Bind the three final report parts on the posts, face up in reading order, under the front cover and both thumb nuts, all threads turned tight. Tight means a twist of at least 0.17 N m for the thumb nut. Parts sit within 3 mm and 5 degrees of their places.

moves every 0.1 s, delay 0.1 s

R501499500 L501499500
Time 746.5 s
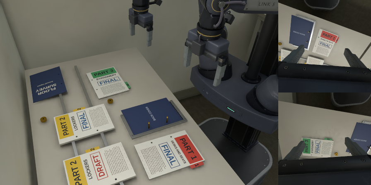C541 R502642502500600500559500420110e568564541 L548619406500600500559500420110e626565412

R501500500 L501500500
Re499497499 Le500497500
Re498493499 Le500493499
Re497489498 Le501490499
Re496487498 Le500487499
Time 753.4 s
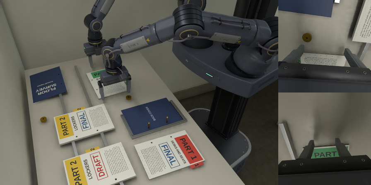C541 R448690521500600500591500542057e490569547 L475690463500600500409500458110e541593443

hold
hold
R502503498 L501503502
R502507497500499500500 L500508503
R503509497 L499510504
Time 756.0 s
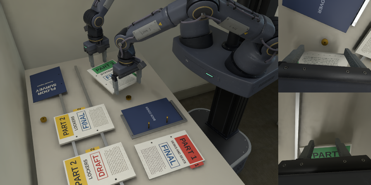C541 R452678507499600501577500564058e494563541 L488678463501600498423500436110e550573440

R521498452499474499500 L539496499501475502500
R523498451499474499500 L536496499501475501500
R525498450499475499500 L535496500501475502500
R528499450499474498500 L533496500501475502500
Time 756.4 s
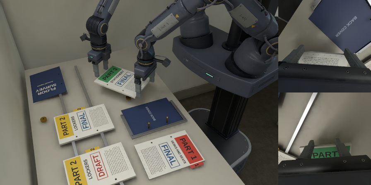C541 R458677486498600501544500590058e493565533 L510678461501600498456499410110e558562441

R530498451499475498500 L530497500501476502500
R532498450499475498500 L528497500501475503500
R534498451500475499500 L525497500501475503500
R536499452500475499500 L522497500501476502500
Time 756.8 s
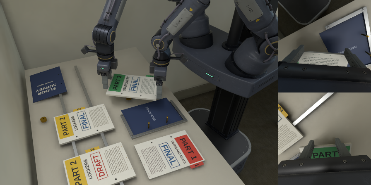C541 R468677465498600500509500600058e493569522 L525678460501600499491499400110e564554445

R538499452500475498500 L521497499500476502500
R535499460500478498500 L515496498500479503500
R532499467500482498500 L511497498500482503500
R526500476501486498500 L507498498500487503500
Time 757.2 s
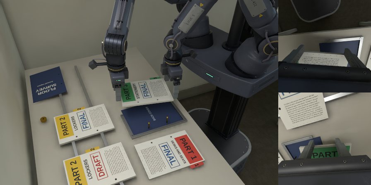C541 R478676448498600499479500598058e495572510 L534677460502600499522499402110e569549449

R521500483501489498500 L503498498500490503500
R515500492 L499498498500494502500
hold
hold
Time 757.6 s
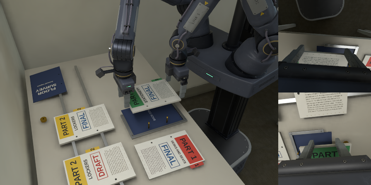C541 R486676438498600499462500592058e496574504 L539677460501600500539500408110e570548450

L495498499
R507500501 L495498498
R507500495 L496498492
R508501488 L496498484
R508505479501499497500 L497501476500500501500e501503480
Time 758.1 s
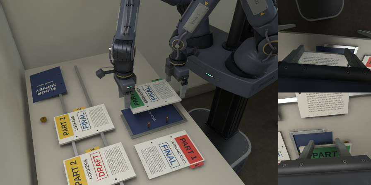C541 R486676438498600499461500592058e496575503 L539677460501600500539499408110e570548450

R509509475 L497505471e499506476
R508511479 L496508476
R508512489 L496509485
R507511496 L495508493
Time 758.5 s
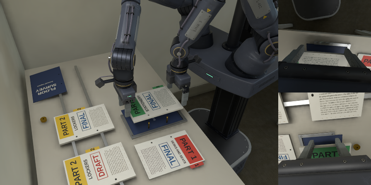C541 R487679427499600499461500592057e498582495 L540680449503600500539499408110e570550442

R506509500 L495507497
R506509502 L495507498
R506510502 L495508498
R506514502 L495512498
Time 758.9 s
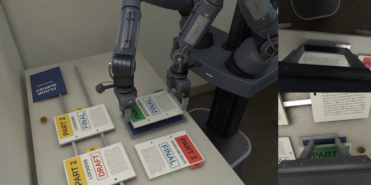C541 R487684426499600499461500592057e498585493 L540684448503600500539499408110e567552441

R506519502 L494517499
R506517502 L495515499
R506512502 L495510498
L495504498
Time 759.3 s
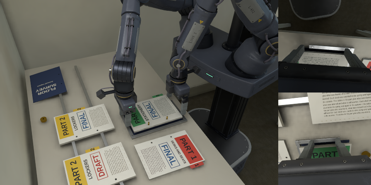C541 R487690426499600499461500592057e497589491 L540691448503600500539499408110e561557442

hold
R506500502
hold
hold
R504500501 L497498500
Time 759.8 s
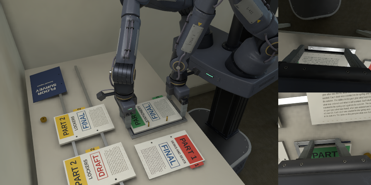C541 R487692426499600499461500592058e497590491 L540692448503600500539499408110e560558442

R502500500 L500498501
R499499499 L502498501
R496497499 L505497502
R495492499500500499500 L507492503500500500500
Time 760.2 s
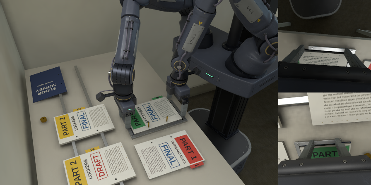C541 R486692425500600500461500592057e497591491 L540692448501600500539500408110e561558443

R495485498500500499540 L506485503
R497476499500502500540 L503478500500501500500
R498472501500505500540 L496475494500505500500
R494477504500516500540 L481479478500517500500
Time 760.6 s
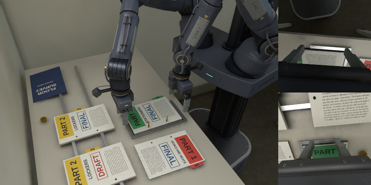C541 R484685425501600500463501593057e497589492 L541685448501600500538500407110e566553443

R489487508500528500540 L466487460500529500500
R485494509500536500540 L458494450500535500500
R485498509500537500527 L457498450500536501500
R485499510500537500500 L457499450500537501500
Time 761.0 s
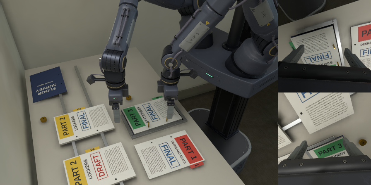C541 R479680427501600499504501600105e497583494 L527680432501600500497500400110e570555428

R486499510500536500500 L457500451500537501500
R485499510500536501500 L457500451500537500500
R486499509501536501500 L458500452500536500500
R488499508500532500500 L463499457500532501500
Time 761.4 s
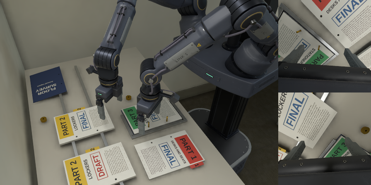C541 R473680431500600499555501584110e498582495 L508680410501600500445501416110e568568412

R490499507500525500500 L470499465500526501500
R492499507500519500500 L477499474499520501500
R496499504500514500500 L484499483499514501500
R498499502500508500500 L492499491499508501500
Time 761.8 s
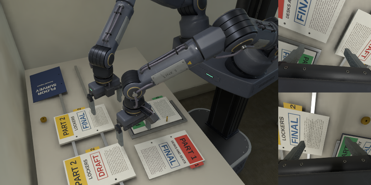C541 R468680434500600500580500560110e498581495 L496680396501600500420501440110e564582406

R500499501
hold
L500499501
hold
hold
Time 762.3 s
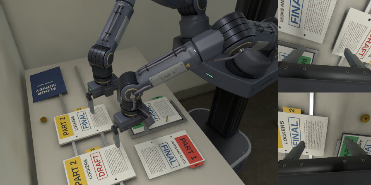C541 R468680434500600500583500556110e498581495 L495680394500600500417500444110e564584405

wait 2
R500500502 L500500502
hold
R501499501
hold
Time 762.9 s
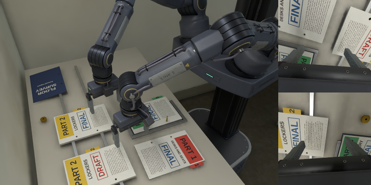C541 R468680434500600500583500556110e498581496 L495680395500600500417500444110e563584406

hold
B504501496
B515504483
B530507467
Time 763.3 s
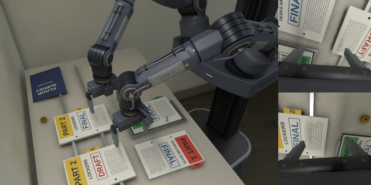C541 R467679435500600500583500556110e497581496 L493680395500600500417500445110e562584405

B542509455
B547509449
B545509451
B534507462
